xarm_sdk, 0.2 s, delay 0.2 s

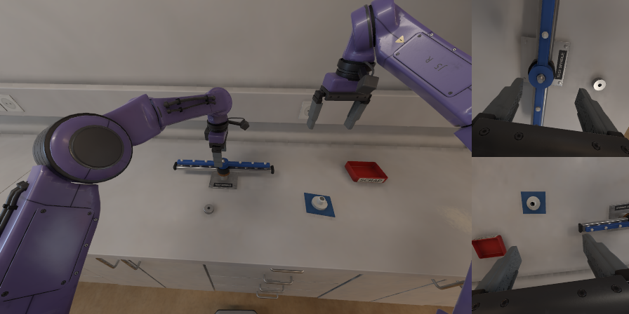R 538 -253 333, 0 0 -100, 0 100 0, 94. L 607 64 148, -1 0 -100, -99 10 1, 80. Base. Camera 134 0 572, 74 1 -67, 1 -100 0
right.set_servo_cartesian([537.9, -252.9, 332.7, 180.0, 0.0, 180.0])
right.set_gripper_position(850)
left.set_servo_cartesian([606.8, 63.6, 147.5, 179.4, 0.0, -95.9])
left.set_gripper_position(722)
base.move(0.0, 0.0, 0.0)

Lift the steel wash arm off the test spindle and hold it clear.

right.set_servo_cartesian([537.4, -252.7, 333.0, 180.0, 0.0, 180.0])
left.set_servo_cartesian([622.7, 58.7, 76.4, 179.9, 0.1, -93.0])
